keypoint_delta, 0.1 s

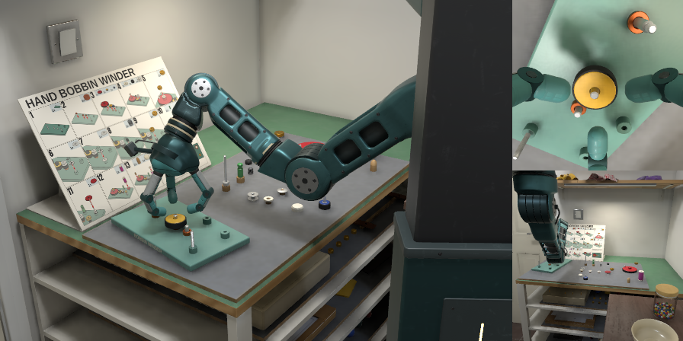R -174 601 1168, -5 100 -1, 71 4 71, 49, tips 0 -33 138, 29 17 138, -28 16 138. Base. Camera 664, -1 40 91, 100 2 0

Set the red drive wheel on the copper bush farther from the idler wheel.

R502465525503501505500500495t500500500i500500500m500500500 B500500500
